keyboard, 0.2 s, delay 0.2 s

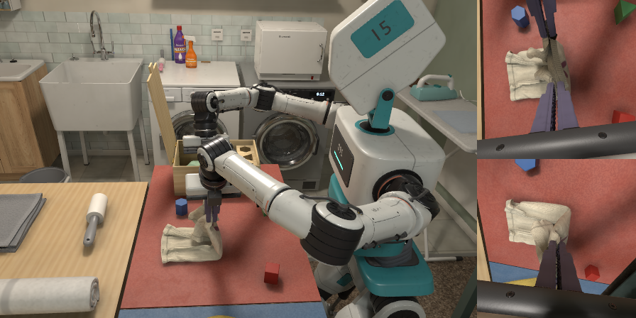R -69 624 884, 5 93 -36, 99 1 16, 3. L -52 626 777, -6 93 35, 99 0 15, 5. Base. Camera 773, 2 50 87, 100 -3 0

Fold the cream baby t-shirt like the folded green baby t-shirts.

R> a13 f4 s3 e1 j1 x3 L> a14 f3 s2 j1 x5
